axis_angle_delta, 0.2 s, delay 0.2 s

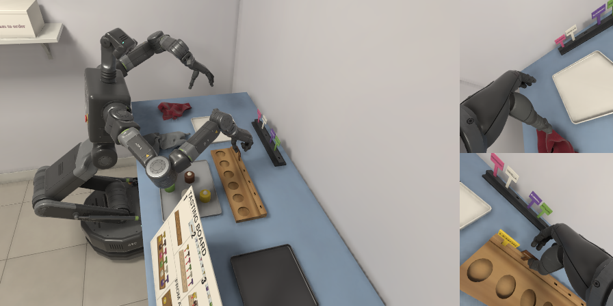R 549 -424 913, 5 0 -100, 100 1 5, 26, tips 15 26 124, 23 67 126, 6 67 126, -10 40 66, -22 39 59. L 504 -9 1021, 0 0 -100, -100 0 0, 96, tips 15 12 123, 21 -106 124, 4 -106 125, -13 -107 122, -28 -104 102. Base. Camera 42 -1312 1770, 34 67 -66, 91 -40 7

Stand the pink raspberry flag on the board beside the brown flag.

right position: 0.0 0.0 2.7; gripper: 2.6; thumb: 0.0 0.0 0.0; index: 0.0 0.0 0.0; middle: 0.0 0.0 0.0; ring: 0.0 0.0 0.0; little: 0.0 0.0 0.0
left rotation: -0.64 -0.76 0.02 0.1
base: 0.0 0.0 0.0
